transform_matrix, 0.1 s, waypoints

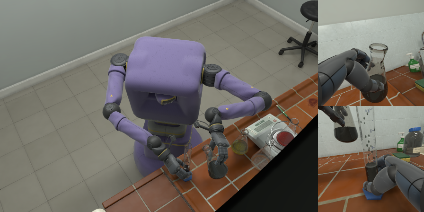R 635 204 37, -7 77 -63, 94 26 22, 20, tips 18 23 105, 26 58 106, 7 58 106. L 658 314 211, 75 -4 -66, -57 -56 -61, 47, tips 21 -4 106, 26 -66 107, 7 -66 107. Camera 1330 244 1291, -64 -15 -75, -20 98 -3
right matrix: -0.331 0.941 -0.068 0.635 0.580 0.260 0.772 0.204 0.744 0.216 -0.632 0.037; gripper: 0.020; thumb: 0.018 0.023 0.105; index: 0.026 0.058 0.106; middle: 0.007 0.058 0.106
left matrix: 0.343 -0.567 0.749 0.658 -0.828 -0.559 -0.044 0.314 0.444 -0.605 -0.661 0.211; gripper: 0.047; thumb: 0.021 -0.004 0.106; index: 0.026 -0.066 0.107; middle: 0.007 -0.066 0.107

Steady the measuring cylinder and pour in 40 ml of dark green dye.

right matrix: -0.326 0.943 -0.071 0.636 0.582 0.259 0.771 0.204 0.746 0.210 -0.632 0.037; gripper: 0.005; thumb: 0.016 0.031 0.103; index: 0.026 0.052 0.104; middle: 0.007 0.055 0.105
left matrix: 0.438 -0.575 0.691 0.640 -0.706 -0.696 -0.133 0.325 0.557 -0.430 -0.710 0.181; gripper: 0.032; thumb: 0.021 -0.053 0.091; index: 0.026 -0.034 0.094; middle: 0.007 -0.047 0.102
